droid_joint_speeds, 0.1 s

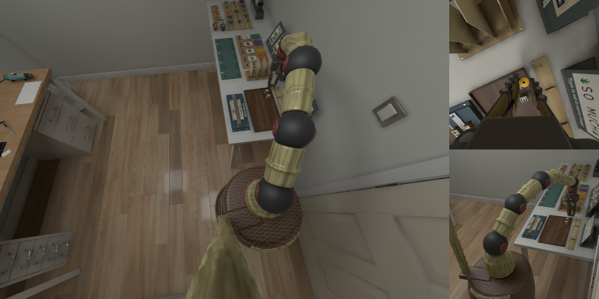R joints 26 51 17 51 0 60 2, 738 -346 71, 1 -1 -100, -47 -88 0, 23. Torso joints 207. Base. Camera 36 173 873, 35 -9 -93, -25 -97 0

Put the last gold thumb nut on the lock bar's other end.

[-0.12, -0.21, 0.11, 0.23, 0.02, -0.15, -1.36, 0.89, 0.000, 0.000, 0.000, 0.00]
